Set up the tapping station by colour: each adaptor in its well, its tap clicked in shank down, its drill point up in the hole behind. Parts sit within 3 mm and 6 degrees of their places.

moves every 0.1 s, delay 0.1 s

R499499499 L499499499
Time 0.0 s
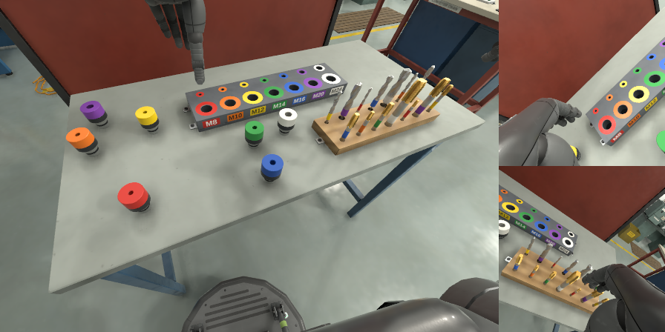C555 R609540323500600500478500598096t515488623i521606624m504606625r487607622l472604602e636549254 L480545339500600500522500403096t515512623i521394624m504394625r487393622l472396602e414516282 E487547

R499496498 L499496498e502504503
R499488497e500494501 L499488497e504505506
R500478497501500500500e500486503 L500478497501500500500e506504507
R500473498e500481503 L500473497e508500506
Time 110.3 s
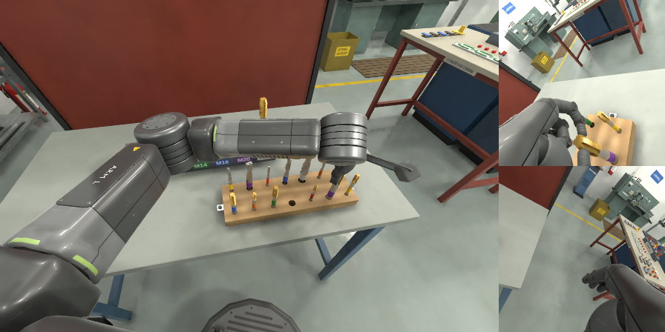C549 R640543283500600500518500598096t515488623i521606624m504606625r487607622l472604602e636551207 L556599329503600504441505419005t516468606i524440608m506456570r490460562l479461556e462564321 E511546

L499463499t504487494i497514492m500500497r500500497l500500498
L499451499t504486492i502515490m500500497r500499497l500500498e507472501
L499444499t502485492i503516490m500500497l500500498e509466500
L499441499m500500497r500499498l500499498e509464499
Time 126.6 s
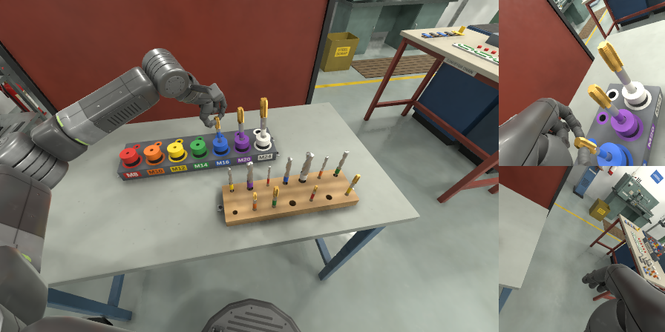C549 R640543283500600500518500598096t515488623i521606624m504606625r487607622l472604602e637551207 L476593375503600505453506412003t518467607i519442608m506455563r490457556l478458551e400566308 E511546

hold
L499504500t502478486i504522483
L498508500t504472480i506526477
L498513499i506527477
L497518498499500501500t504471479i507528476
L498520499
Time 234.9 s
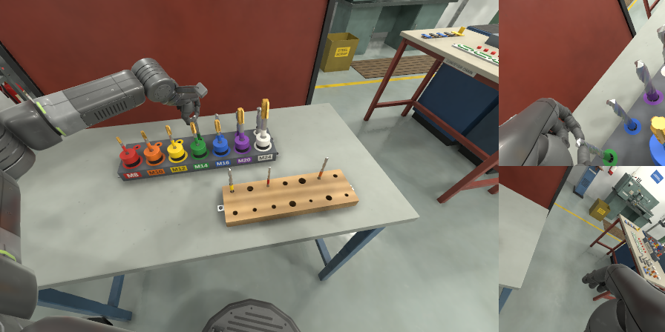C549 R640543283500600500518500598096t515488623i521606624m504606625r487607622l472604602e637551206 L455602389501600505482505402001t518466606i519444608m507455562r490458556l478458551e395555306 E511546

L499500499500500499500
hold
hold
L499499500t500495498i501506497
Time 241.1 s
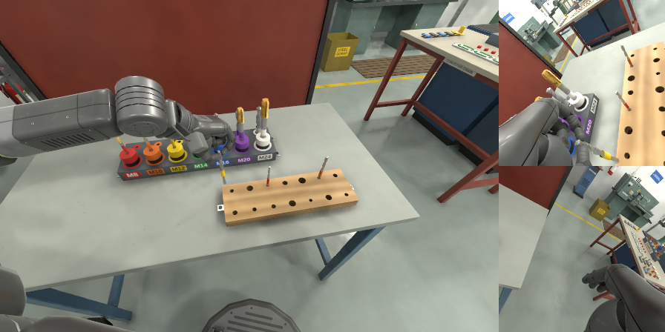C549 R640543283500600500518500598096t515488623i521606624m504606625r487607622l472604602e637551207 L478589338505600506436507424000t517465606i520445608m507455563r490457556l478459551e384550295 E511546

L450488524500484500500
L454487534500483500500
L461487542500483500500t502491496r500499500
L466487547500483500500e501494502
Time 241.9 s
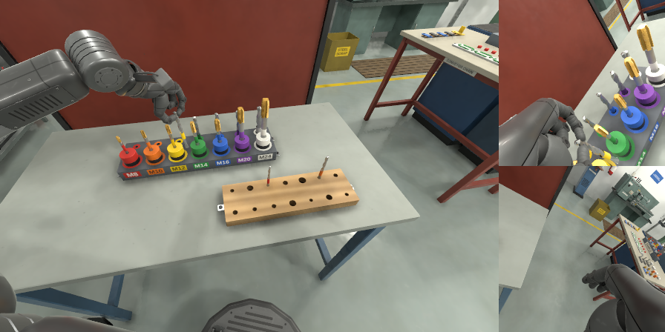C549 R640543283500600500518500598096t515488623i521606624m504606625r487607622l472604602e637551207 L449579368502600507475507403000t518465606i520445608m507455563r490457556l478459551e382548292 E511546

L471492545501484500500
L475504538501486500500
L480516530500489500500
L487529519500493501500
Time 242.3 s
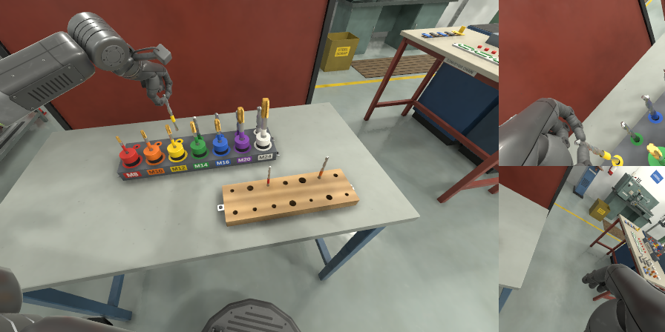C549 R640543283500600500518500598096t515488623i521606624m504606625r487607622l472604602e637551207 L439580383501600507494507400000t518465606i520445608m507455563r490457556l478459551e386548297 E511546

L493534511e500508500
L497531504501499500500
L499521501
L500510499t503491495
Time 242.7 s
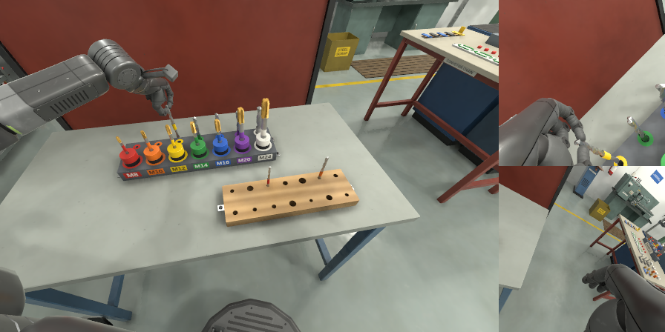C549 R640543283500600500518500598096t515488623i521606624m504606625r487607622l472604602e637551207 L437592386500600507497507400000t518465606i520445608m507455563r490457556l478459551e386551297 E511546

hold
hold
hold
L497501500
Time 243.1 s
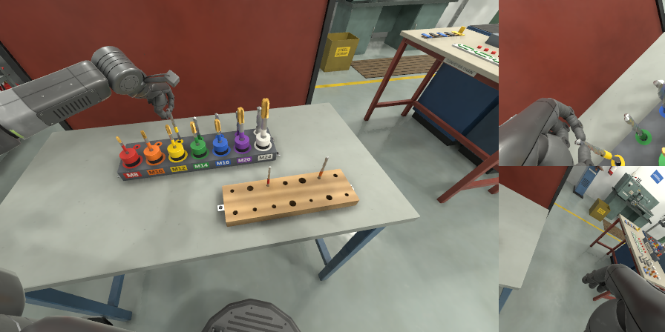C549 R640543283500600500518500598096t515488623i521606624m504606625r487607622l472604602e637551207 L438593386500600508497508400000t520465606i520445608m507455563r490457556l478459551e386551297 E511546

L496503500
L496506500
L498507499
L499508499
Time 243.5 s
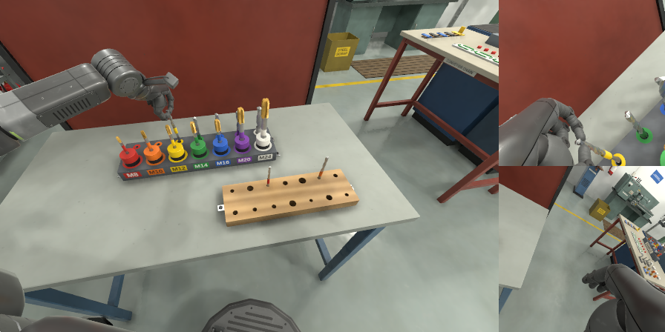C549 R640543283500600500518500598096t515488623i521606624m504606625r487607622l472604602e637551207 L437595386500600508497508400000t520465606i520445608m507455563r490457556l478459551e386552296 E511546

L500510500500499501500
L501514500500499502500
L502517500500500503500
L502516500
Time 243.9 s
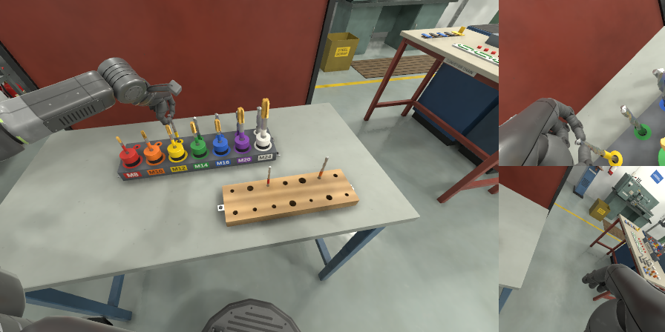C549 R640543283500600500518500598096t515488623i521606624m504606625r487607622l472604602e637551207 L437600386498600508497508400000t520465606i520445608m507455563r490457556l478459551e386554297 E511546

L502512500500500502500
L501507500
hold
hold
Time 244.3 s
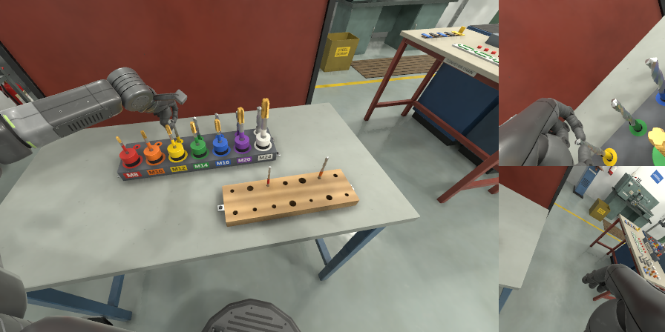C549 R640543283500600500518500598096t515488623i521606624m504606625r487607622l472604602e637551207 L437603386496600508497508400000t520465606i520445608m507455563r490457556l478459551e387555298 E511546

Lt500493497i500507496
Lt500498499i500503499
Lt500501500i500499500
L499498500t500501500
L499493500t500502500i500498500
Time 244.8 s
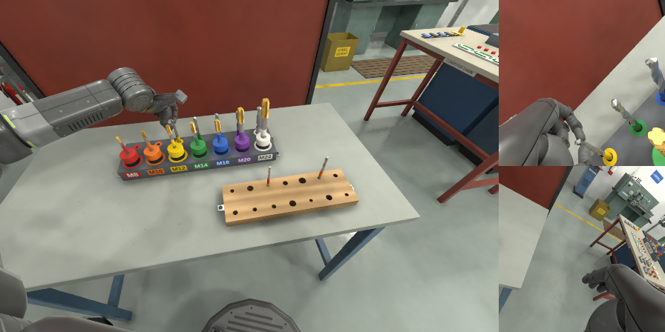C549 R640543283500600500518500598096t515488623i521606624m504606625r487607622l472604602e637551207 L437603386496600508497507400001t519466606i520444608m507455563r490457556l478459551e387555298 E511546

L499486500t500503500i500498500
L500473500t500506500i500493499m500500502r500501501l500501501
L503462499t499502500i499496500m500501506r500501502e500485500
L511455496500502500500t498502500i498494500r500502506l500501504
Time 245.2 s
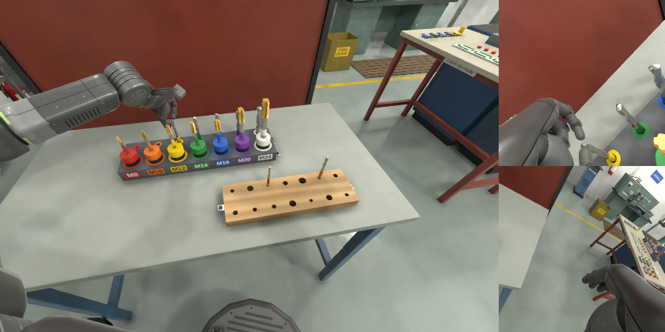C549 R640543283500600500518500598096t515488623i521606624m504606625r487607622l472604602e637551207 L437597386496600508497508400008t519471606i520439608m507455564r490457556l478459551e387552298 E511546

L521456492500503500500t498500500i498497500m499500506r500501504
L536467487500504500500t499500500m499500506r500501507l501501506
L548480484500505499500r500501505
L556492482499506499500m500500503r500501503l501501504
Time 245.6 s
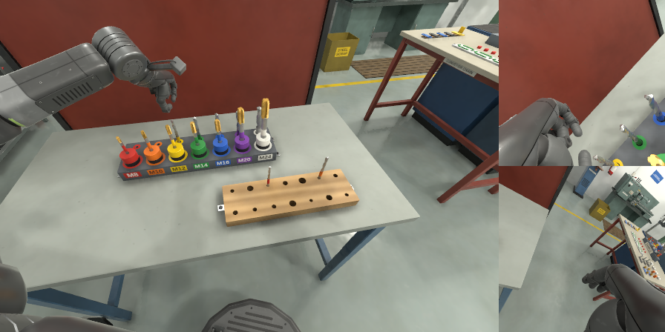C549 R640543283500600500518500598096t515488623i521606624m504606625r487607622l472604602e637551207 L447582383497600508493508401010t517471606i518435608m506456572r490459563l478461557e391547301 E511546

L559496481499507499500r500500502e521494518
L559499480500507500500r500500501e526492520
L559499480500507500500
L559499480500506499500
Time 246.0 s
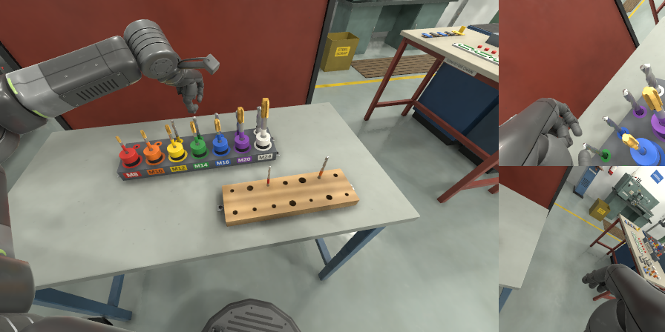C549 R640543283500600500518500598096t515488623i521606624m504606625r487607622l472604602e637551207 L469581375498600508484508402010t518471606i518435608m506456574r490460566l479461559e400545309 E511546

L559500480499507499500
L558500480500507499500
L558500480500507499500e537496518
L558500480500506499500e541494517
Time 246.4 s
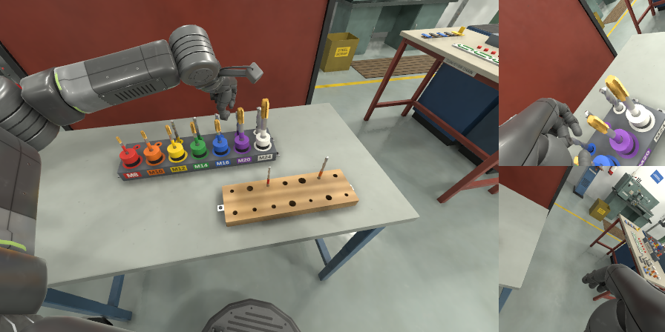C549 R640543283500600500518500598096t515488623i521606624m504606625r487607622l472604602e637551207 L492581368499600508476508403010t518471606i518435608m506456574r490460566l479461559e413545316 E511546

L557499481500506499500e542494515
L558499480500507499500e547497514
L558499480500507499500e546497511
L558499480499507499500e550498509
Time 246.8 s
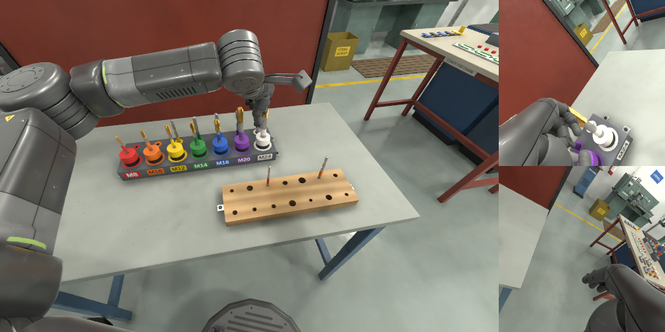C549 R640543283500600500518500598096t515488623i521606624m504606625r487607622l472604602e637551207 L515581360501600508467508406010t518471606i518435608m506456574r490460566l479461559e430543322 E511546

L557499480500507499500e550497506
L557500480500507499500e549498503
L557502480500506499500
L551511482500505499500
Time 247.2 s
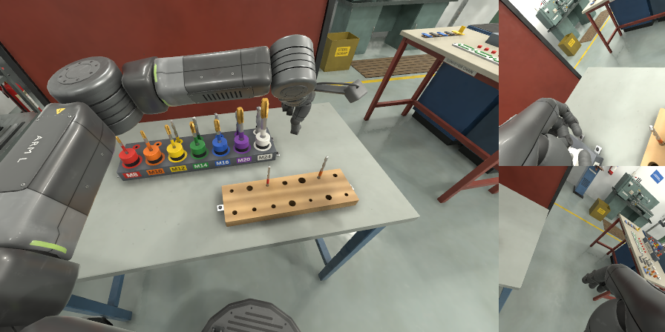C549 R640543283500600500518500598096t515488623i521606624m504606625r487607622l472604602e637551207 L537581353502600507459507409010t518471606i518435608m506456574r490460566l479461559e449542323 E511546

L542523485500505499500
L528534490
L515537495500502499500
L505532498e507516500
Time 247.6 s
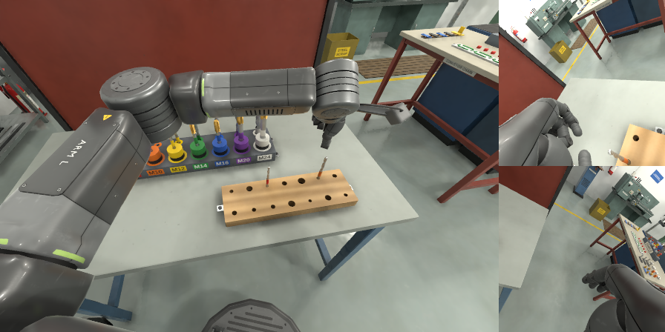C548 R640543283500600500518500598096t515488623i521606624m504606625r487607622l472604602e636551207 L552591348503600507454507411010t518471606i518435608m506456574r490460566l479461559e459549323 E511546

L500521499e503509500
L499510499
hold
hold
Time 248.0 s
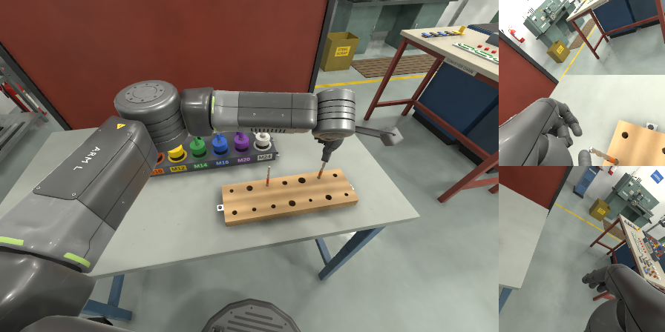C549 R640543283500600500518500598096t515488623i521606624m504606625r487607622l472604602e636551207 L553598347503600506454507412010t518471606i518435608m506456574r490460566l479461559e460551322 E511546

hold
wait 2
L498503500
L498507500
L498515499
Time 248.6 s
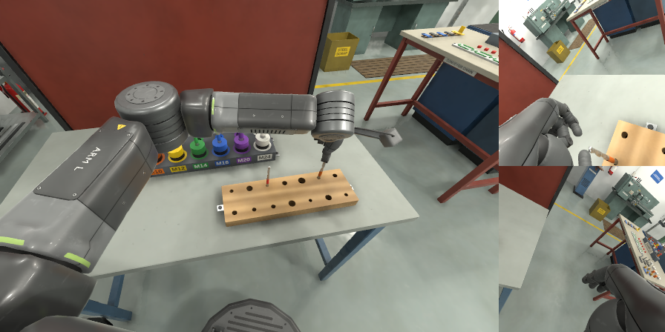C549 R640543283500600500518500598096t515488623i521606624m504606625r487607622l472604602e636551207 L553599347503600506454507412010t518471606i518435608m506456574r490460566l479461559e460552323 E511546

L499518499501501500500t500497500i500503500
L499517499t500495500i500505500
L499512500i500505500
Li501505500
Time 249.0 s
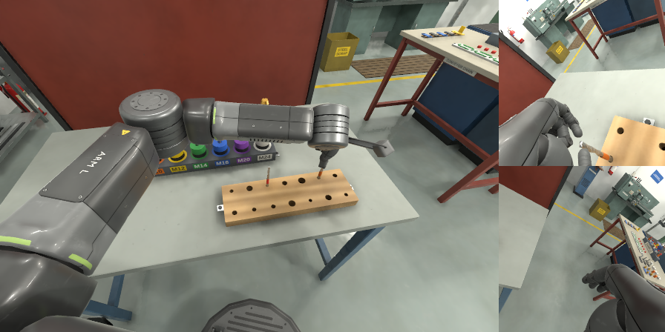C549 R640543283500600500518500598096t515488623i521606624m504606625r487607622l472604602e636551207 L553605347503600507453508412005t518468606i518438608m506456574r490460566l479461559e460556322 E511546

L498502500i501505500
Lt500499500i501505500
Lt500498500i500505500
Lt500497500i500505500
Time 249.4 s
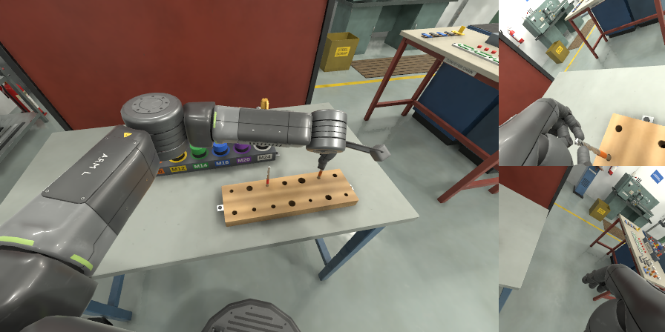C549 R640543283500600500518500598096t515488623i521606624m504606625r487607622l472604602e636551207 L553607347503600507453508412000t518466606i519444608m506456574r490460566l479461559e459556323 E511546

Lt500500499i500502498
Lt501497497i501504496m500500498r500500498l500499498
Lt501493496i502507495m500500497r500500497l501500497
Lm500500497r500500497l501499497
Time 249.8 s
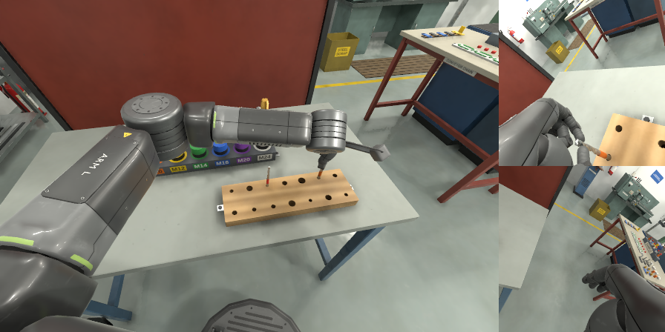C549 R640543283500600500518500598096t515488623i521606624m504606625r487607622l472604602e636551207 L553607347503600507453508412000t518465606i519446607m506456573r490460565l478461558e459556323 E511546

L499496500t500492497i501507497m500500497r500500497l501499497
L499490499m500500497r500500497
L499479499i501508496m500500497r500500497l500500498
L499467499t501492496m500500497r500500497l500500498e502480500
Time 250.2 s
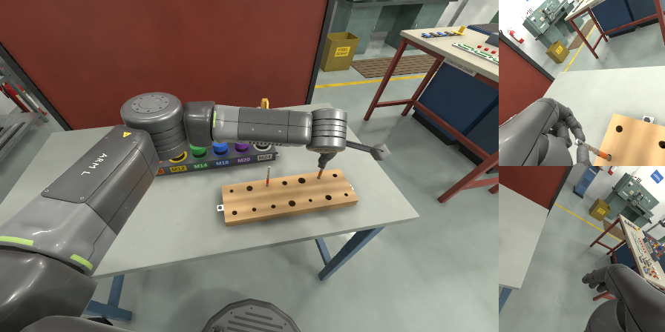C549 R640543283500600500518500598096t515488623i521606624m504606625r487607622l472604602e636551207 L553605347503600507453508412000t517464606i519446608m506456569r490460561l479460555e459555323 E511546

L493464501499498500500
L484468504500496500500m500500497r500499497l500499498
L470476507500493500500
L458479510500491500500m500500497l500499498
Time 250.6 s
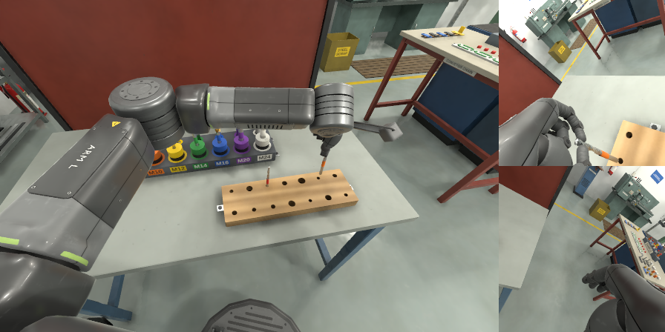C548 R640543283500600500518500598096t515488623i521606624m504606625r487607622l472604602e636551207 L549593348503600507456508410000t517464606i521446608m506456565r490459558l479459552e455548323 E511546

L447479513500489500500e460487501
L442480515500488500500t502492496m500499498r500499499e457486499
L442479514500487500500
L442480514499487500500
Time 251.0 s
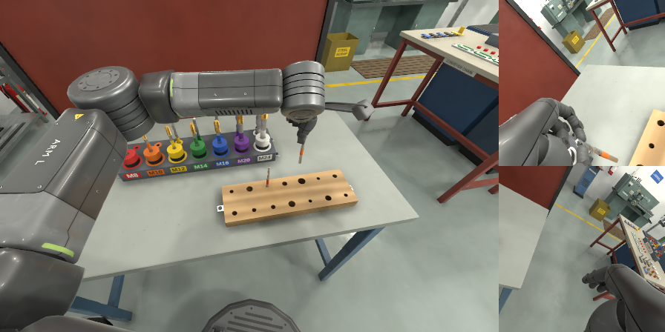C548 R640544284500600500518500598096t515488623i521606624m504606625r487607622l472604602e637551207 L530586354503600508470508405000t517464606i521446608m506456563r490458556l478459551e439544323 E511546

L442479514499487500500r499498499
L441480515499487501500
L442479515500487501500e464490490
L441479515500487501500e462488487
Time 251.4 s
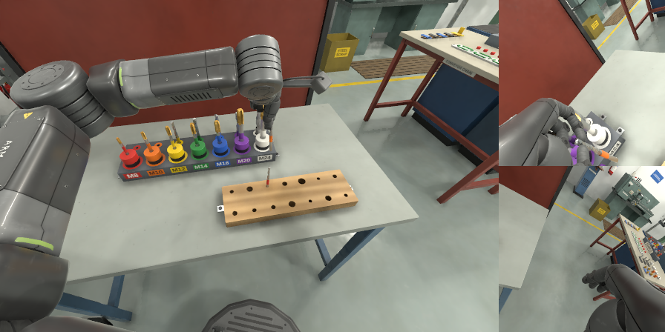C548 R640544283500600500518500598096t515488623i521606624m504606625r487607622l472604602e637551207 L508578359501600507487508401000t518464606i521446608m506455562r490457556l478458551e424541320 E511546

L441480515500487500500
L441478515500486500500
L441480514500487500500
L442480514500487501500
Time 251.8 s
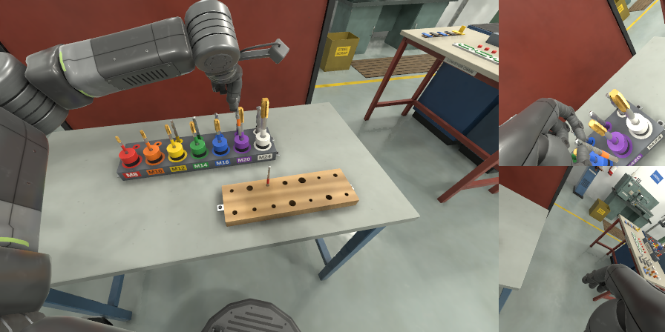C549 R640543283500600500518500598096t515488623i521606624m504606625r487607622l472604602e637551207 L486570365500600508504508400000t518464606i521446608m506455562r490457556l478458551e410538314 E511546

L442479515500487501500e472494483
L442480515500487500500e475493483
L441480515500487500500e478494484
L440480515500486500500e479496484
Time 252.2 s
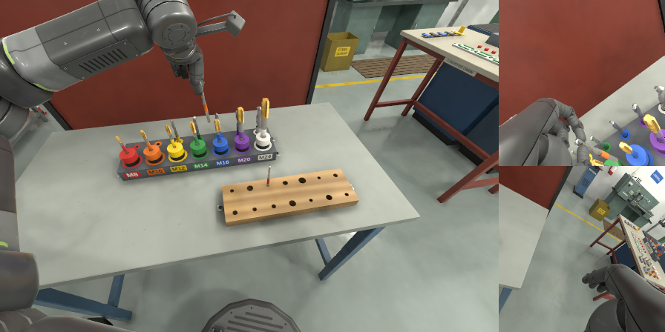C549 R640543283500600500518500598096t515488623i521606624m504606625r487607622l472604602e637551207 L464562370499600508521508403000t518464606i521446608m506455562r490457556l478458551e400536307 E511546

L441480514500487500500e482495485
L441479515500487500500
L442480515500487501500
L442481515500487501500
